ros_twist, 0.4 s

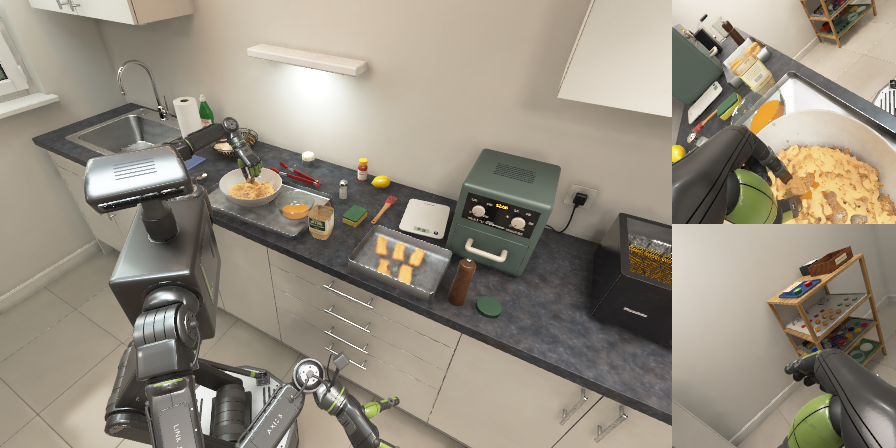R 486 -418 111, 90 -4 -43, -4 -100 0, 96, tips 15 -12 123, 21 106 124, 4 106 126, -13 107 121, -27 101 104. L 182 624 101, 0 -2 -100, -66 75 -2, 6, tips 15 -30 125, 16 -59 126, 7 -44 73, -10 -41 64, -22 -39 59. Base. Camera 290 -697 911, 15 76 -63, 98 -18 1

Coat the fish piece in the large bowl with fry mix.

right_twist: {linear: {x: -0.001, y: 0.000, z: 0.000}, angular: {x: 0.00, y: 0.00, z: 0.00}}
right_gripper: {position: 0.096}
right_thumb: {thumb_x: 0.000, thumb_y: 0.000, thumb_z: 0.000}
right_index: {index_x: 0.000, index_y: 0.000, index_z: 0.000}
right_middle: {middle_x: 0.000, middle_y: 0.000, middle_z: 0.000}
right_ring: {ring_x: 0.000, ring_y: 0.000, ring_z: 0.000}
right_little: {little_x: 0.000, little_y: 0.000, little_z: 0.000}
left_twist: {linear: {x: 0.017, y: -0.025, z: 0.203}, angular: {x: 0.04, y: -0.04, z: 0.05}}
left_gripper: {position: 0.000}
left_thumb: {thumb_x: 0.000, thumb_y: 0.000, thumb_z: 0.000}
left_index: {index_x: 0.000, index_y: 0.000, index_z: 0.000}
left_middle: {middle_x: 0.000, middle_y: 0.000, middle_z: 0.000}
left_ring: {ring_x: 0.000, ring_y: 0.000, ring_z: 0.000}
left_little: {little_x: 0.000, little_y: 0.000, little_z: 0.000}
cmd_vel: {linear: {x: 0.000, y: 0.000}, angular: {z: 0.000}}
